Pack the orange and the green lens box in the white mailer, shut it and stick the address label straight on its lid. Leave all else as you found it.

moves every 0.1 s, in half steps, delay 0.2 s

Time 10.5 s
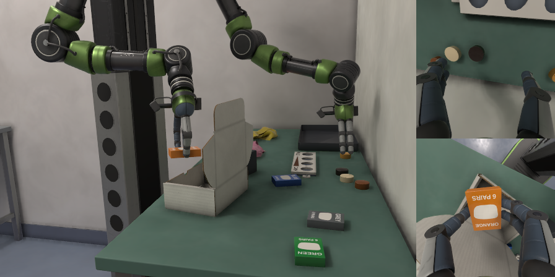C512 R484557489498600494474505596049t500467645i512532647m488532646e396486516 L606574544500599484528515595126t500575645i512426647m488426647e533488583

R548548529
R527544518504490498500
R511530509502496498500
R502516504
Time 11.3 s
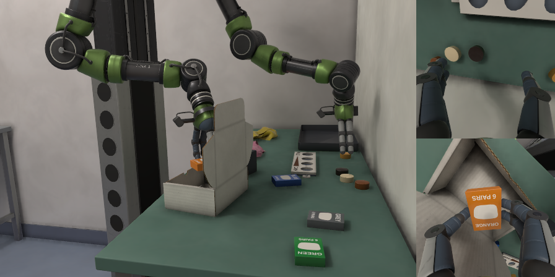C512 R494567495500600500462500592049t500467645i512532647m488532646e403490513 L606574544500599484528515595126t500575645i512426647m488426647e533488583

R500520500
R502542500
R502562500
R500580502
R500586502
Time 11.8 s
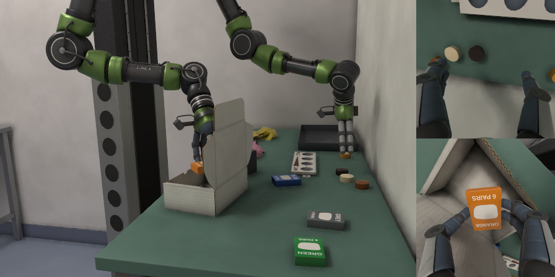C512 R494571495500600500462500592049t500467645i512532647m488532646e405491513 L606574544500599484528515595126t500575645i512426647m488426647e533488583

R500578502
R500562502
R498544500
R498528500
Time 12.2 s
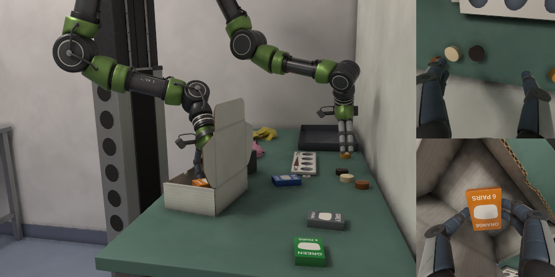C512 R495584495500600500462500592049t500467645i512532647m488532646e410493513 L606574544500599484528515595126t500575645i512426647m488426647e533488583

hold
Rt500507499i500494499m500495500
Rt500502500i500498500m500498500
Rt500499500i500501500m500501500
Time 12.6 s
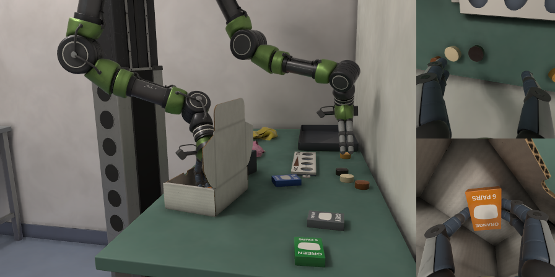C512 R495589495500600500462500592049t500467645i512532647m488532646e411493513 L606574544500599484528515595126t500575645i512426647m488426647e533488583

Rt500498500i500502500m500502500
Rt500497500i500504500m500503500
Rt500496500i500504500m500504500
Rt500496500i500505500
Ri500505500m500503500
hold
Ri500503500
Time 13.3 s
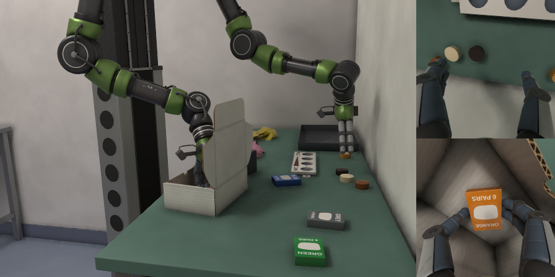C512 R495589495500600500462500592060t500461646i512538647m488538646e411493513 L606574544500599484528515595126t500575645i512426647m488426647e533488583

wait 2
R498482502 L493492510500506498500
R498460502 L487482519502510498500
R498424502i500499500 L480472531506516496500
R498398502500502500500 L473462540508520497500
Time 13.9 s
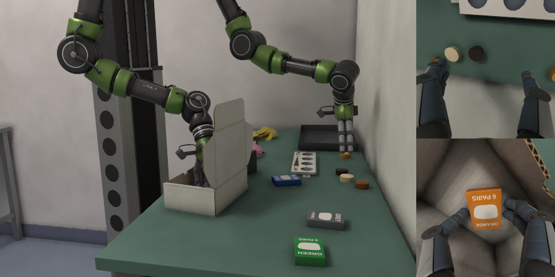C512 R495587495500600500462500592062t500460646i512540647m488538646e410493513 L605573545501599484530515594126t500575645i512426647m488426647e532489585

R492390497500502502500 L471456544510520497500
R481400491500506504500t500495500i500503500m500505500 L471452546510520499500
R459418477497510510500t500487500i500512500m500513500 L473452544510518499500
R436434466495516514500t500483500i500517500m500517500 L473452542510516499500
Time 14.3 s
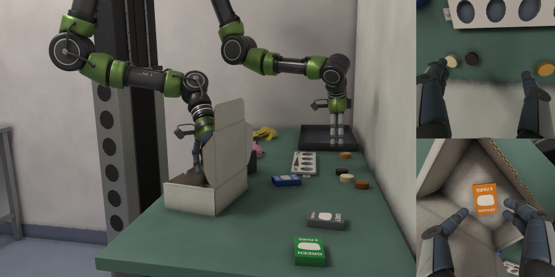C512 R494571494500600500463500593063t500460646i512540647m488539647e405491514 L601566552501599489540510591126t500575645i512426647m488426647e524493590

R414450460495522518500 L475454542510514499500
R399462457495526520500 L473456540508514499500
R397470453492528524500 L469456544508516497500
R405474448490530525500 L461458548506520496500
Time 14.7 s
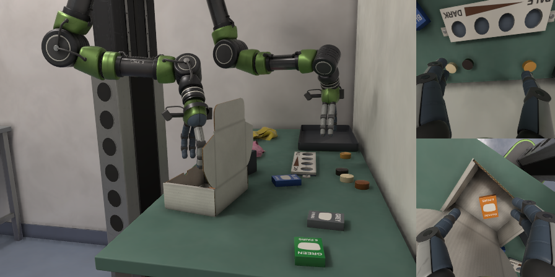C512 R482561488491600498473500596095t500443646i512556647m488555647e398487519 L597559558501600494548505587126t500575645i512426647m488426647e517496595

R430474435486528527500 L452458553506526496500
R457474419482524527500 L446456557506528494500
R487472401480520527500 L440452560508532495500
R508468384478518529500 L434448564509532493500
